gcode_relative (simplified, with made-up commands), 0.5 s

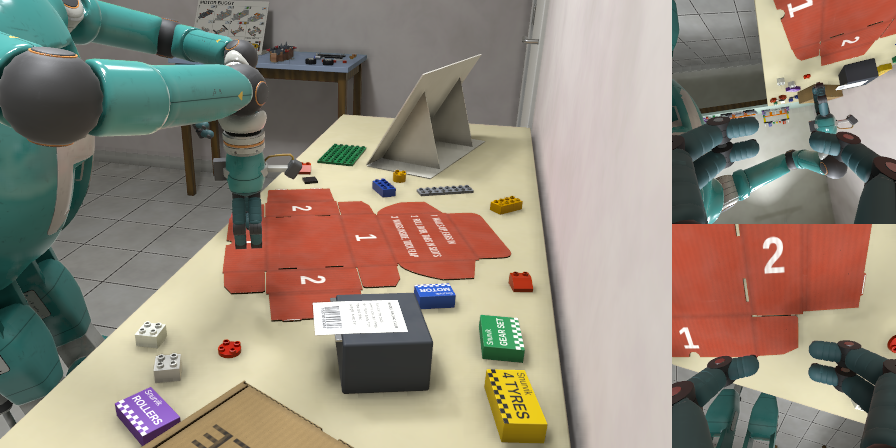R 437 -194 92, 0 7 -100, 4 -100 -7, 43, tips 0 -31 129, 12 29 131, -12 29 131. L 374 62 196, -12 -89 -44, 95 -23 21, 43, tips 0 31 130, 12 -29 131, -12 -29 131. Base. Camera 505 -1075 498, 7 91 -40, 100 -7 1

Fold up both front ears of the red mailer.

T1 G91 G1 X0.0 Y0.0 Z0.0 A0.0 B0.0 C0.0 S42.9
T2 G91 G1 X-2.7 Y29.6 Z-71.4 A27.3 B-18.8 C-34.0 S43.0
